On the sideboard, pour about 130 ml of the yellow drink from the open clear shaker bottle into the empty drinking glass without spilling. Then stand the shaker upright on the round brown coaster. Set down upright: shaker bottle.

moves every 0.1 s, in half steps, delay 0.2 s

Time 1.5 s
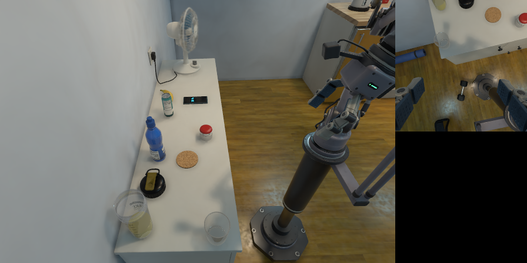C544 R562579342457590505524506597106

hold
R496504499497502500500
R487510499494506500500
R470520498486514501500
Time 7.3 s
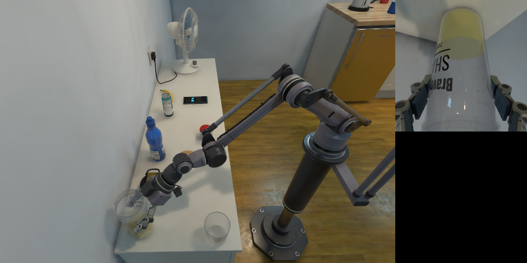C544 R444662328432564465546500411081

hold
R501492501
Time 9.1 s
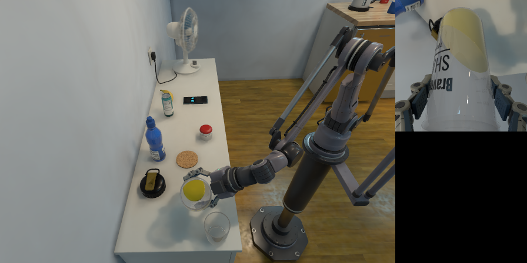C544 R493648342422561517536566434081

R533516511536500505500
R527518508533500505500
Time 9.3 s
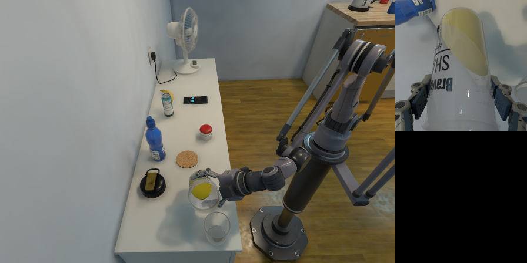C544 R498650343421556525535574443081

R520518507530500505500
R513518506526502504500
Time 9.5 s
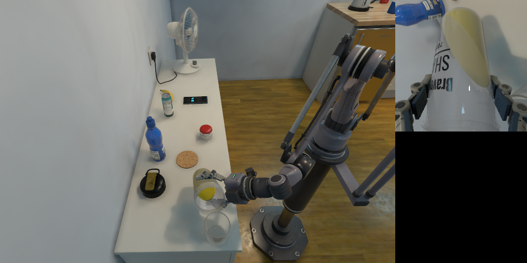C544 R501651344420551532533582453081

R509516502520502502500
R504510501513500501500
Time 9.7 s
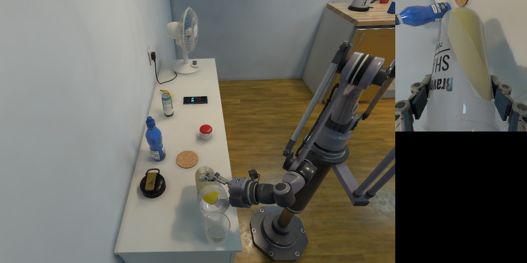C544 R503653345419545537531587462081

R503506500508500499500
R500502500506500500500
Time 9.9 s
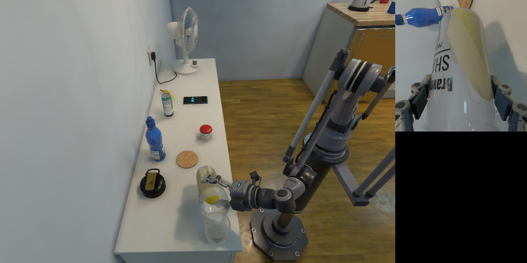C544 R504655345419543541531589468081

hold
hold
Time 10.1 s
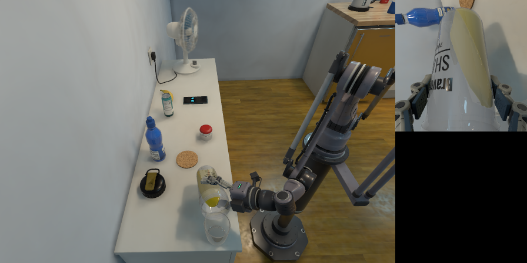C544 R504656345419542542531590470081

hold
hold
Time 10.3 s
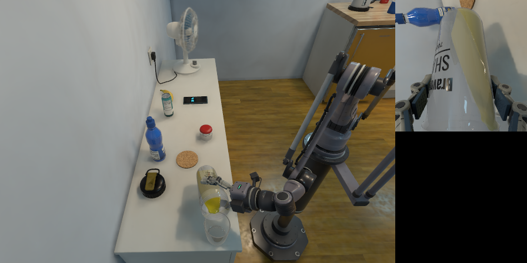C544 R504656345419541542531590470081

hold
hold
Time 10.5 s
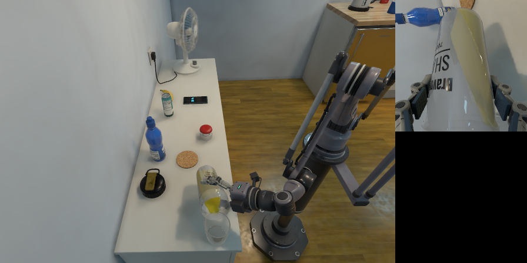C544 R504656345419541542531590470081

hold
hold
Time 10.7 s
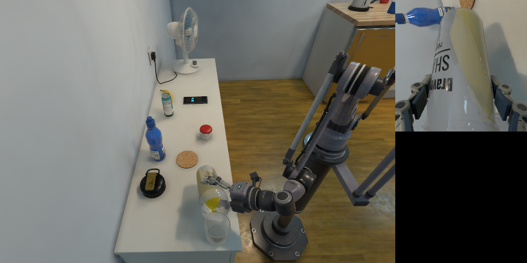C544 R504656345419541542531590470081

hold
R500500500501500501500
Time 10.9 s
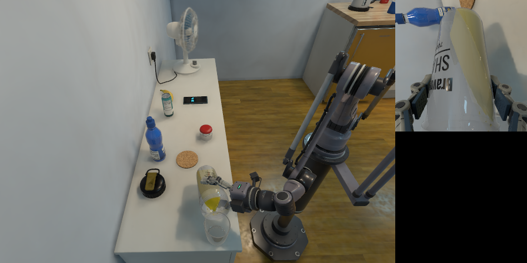C544 R504656345419542542531590470081

hold
hold
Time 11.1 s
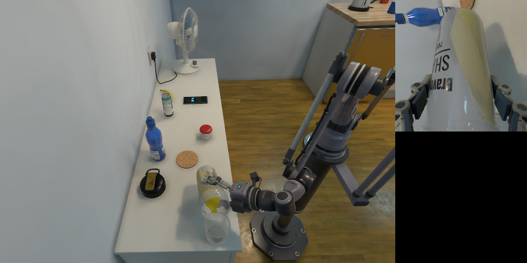C544 R504656345419541542531590470081

hold
hold
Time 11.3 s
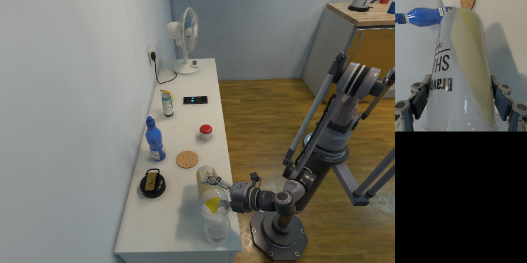C544 R504656345419541542531591471081

hold
hold
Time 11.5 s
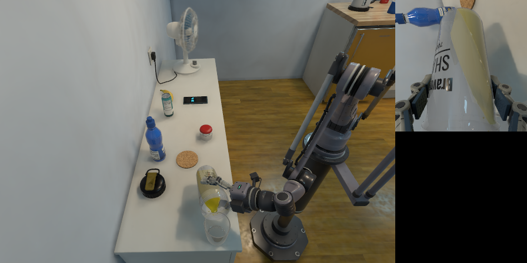C544 R504656345419541542531591471081

hold
R500496500504500501500
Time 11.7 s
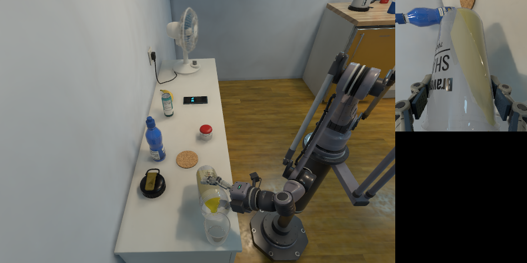C544 R504656345419541542531591470081

R501494499510500501500
R501492499514500502500
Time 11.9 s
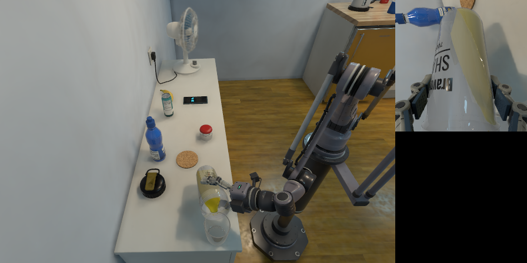C544 R504656345419541542531591471081

R501492499514500502500
R501494499511500502500
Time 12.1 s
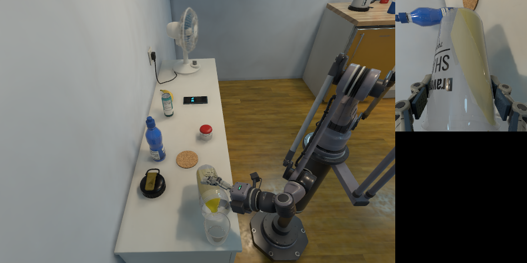C544 R504655345419539543530592475081

R500496497509500502500
R500496497509500502500
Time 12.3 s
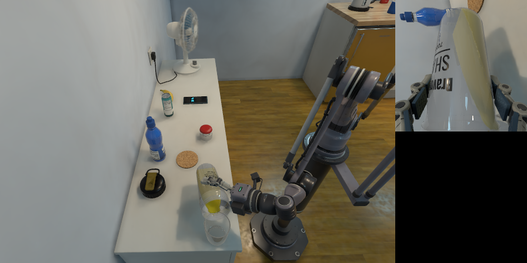C544 R504654345418536545530593479081

R501496499509500502500
R501496499507500501500
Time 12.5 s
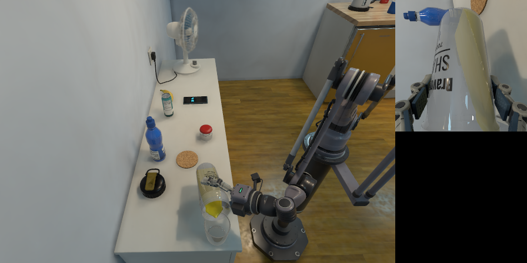C544 R504654345418534546529594482081

R499496499507500501500
R499496499507500501500
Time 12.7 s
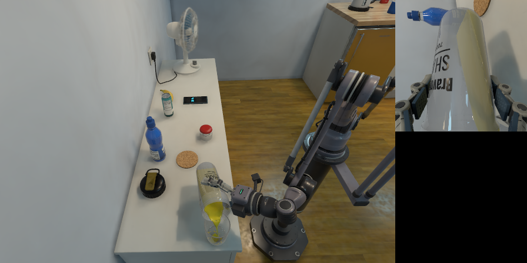C544 R504654345418532547528595485081

R501496499507500501500
R501496499506500500500
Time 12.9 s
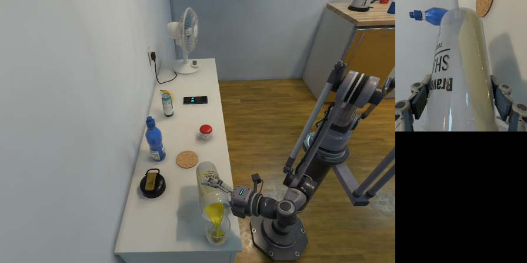C544 R504653344418531548528595487081

R500498500506500500500
R500498500504500501500
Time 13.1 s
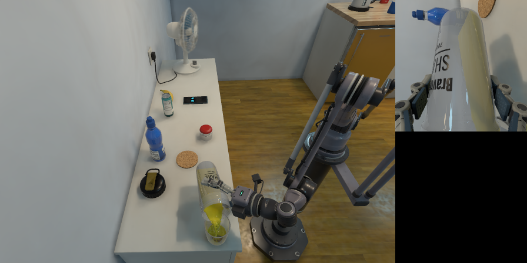C544 R504653344418529549528595489081

hold
R500498500501500501500
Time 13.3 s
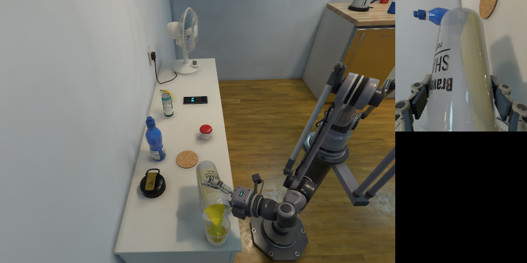C544 R504653344418529549528596491081

R500498500
hold
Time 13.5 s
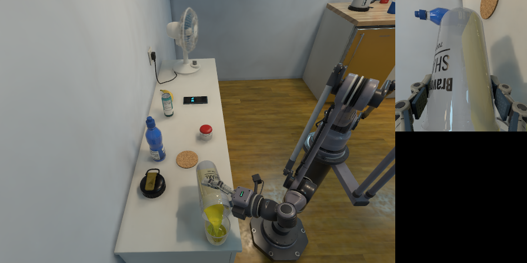C544 R504653344418528549527596491081

hold
hold
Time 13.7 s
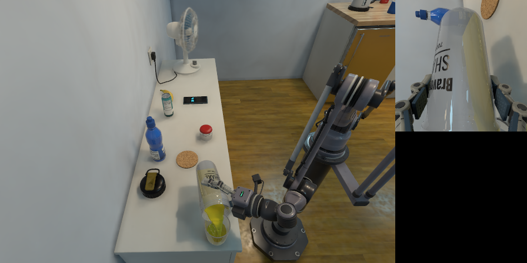C544 R504653344418528550527596492081

hold
hold
